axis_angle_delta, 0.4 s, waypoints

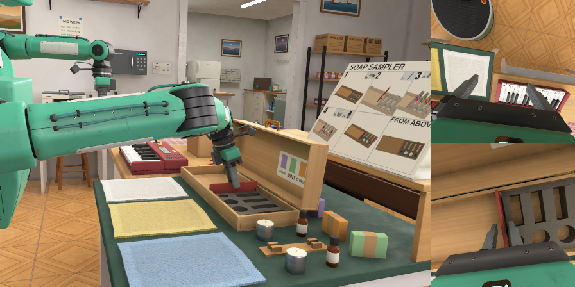R 710 117 56, 30 1 -95, 1 -100 -1, 26. L 339 468 239, 0 0 -100, 0 100 0, 110. Base. Camera 255 -931 379, 34 92 -17, 94 -34 5

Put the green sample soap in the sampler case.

right position: -0.9 -2.0 4.9; rotation: 0.61 -0.79 -0.03 0.2; gripper: 3.7
left position: 0.0 0.0 0.0; rotation: 0.68 -0.73 -0.01 0.1
base: 0.0 0.0 0.0
